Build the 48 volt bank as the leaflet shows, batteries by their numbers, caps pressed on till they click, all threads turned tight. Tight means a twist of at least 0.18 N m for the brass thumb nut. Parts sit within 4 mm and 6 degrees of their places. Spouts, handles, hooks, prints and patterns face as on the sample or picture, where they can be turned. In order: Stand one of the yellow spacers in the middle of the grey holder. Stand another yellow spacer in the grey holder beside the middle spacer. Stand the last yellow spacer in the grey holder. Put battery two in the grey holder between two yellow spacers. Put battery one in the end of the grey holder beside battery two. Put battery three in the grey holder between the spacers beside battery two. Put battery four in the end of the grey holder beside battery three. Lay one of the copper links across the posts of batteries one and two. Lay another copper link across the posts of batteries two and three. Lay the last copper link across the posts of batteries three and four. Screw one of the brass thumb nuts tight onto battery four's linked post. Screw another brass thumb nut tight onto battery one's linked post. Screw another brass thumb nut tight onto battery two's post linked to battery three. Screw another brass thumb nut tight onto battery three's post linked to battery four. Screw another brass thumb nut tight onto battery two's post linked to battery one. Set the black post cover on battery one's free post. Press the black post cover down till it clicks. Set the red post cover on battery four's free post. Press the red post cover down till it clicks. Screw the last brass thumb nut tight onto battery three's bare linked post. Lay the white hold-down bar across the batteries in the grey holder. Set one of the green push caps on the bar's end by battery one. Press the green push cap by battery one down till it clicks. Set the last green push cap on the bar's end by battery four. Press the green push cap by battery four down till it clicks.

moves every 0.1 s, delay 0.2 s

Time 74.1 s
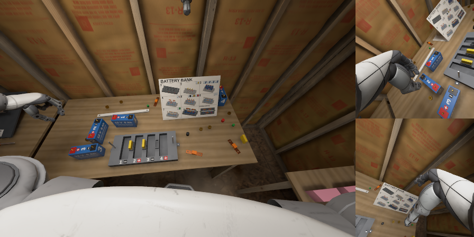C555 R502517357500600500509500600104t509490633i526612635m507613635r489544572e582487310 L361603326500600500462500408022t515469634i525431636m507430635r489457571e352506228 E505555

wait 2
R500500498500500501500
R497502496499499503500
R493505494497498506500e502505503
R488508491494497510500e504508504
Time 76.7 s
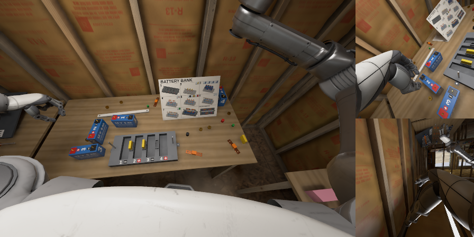C555 R508503392466454582407527476104t509490633i526612635m506613635r489544572e615551309 L361604326500600500462500408022t515469634i525431636m507430635r489457571e352507228 E505555

R524637491420514525500e509537484
R529635473426516517500e512532480
R546627465436516505500e516529475
R573615464450512493500e522523468
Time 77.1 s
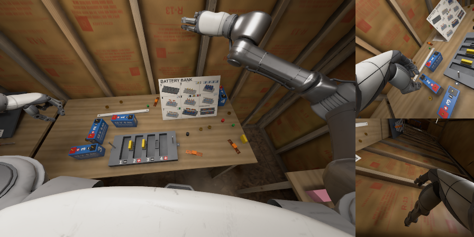C555 R520561397483551584405469500104t509490633i526612635m507613635r489544572e620567301 L361603326500600500462500408022t515469634i525431636m507430635r489457571e352507228 E505555

R596601463463505484500e528516461
R604582460473497482500e528509460
R597563457479491485500e525504462
R585548454483488489500e521501466
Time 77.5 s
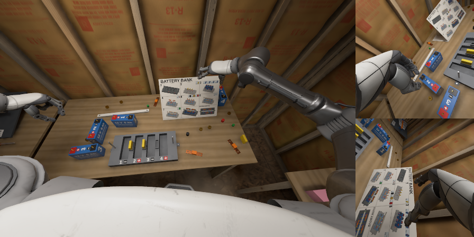C555 R547605382499592540406486529104t509490633i526612635m507613635r489544572e628574290 L361603326500600500462500408022t515469634i525431636m507430635r489457571e352507228 E505555

R572538453485486493500e518499469
R562528453487486496500e515498472
R552520456489487499500e513496475
R544514459491487501500e511495478
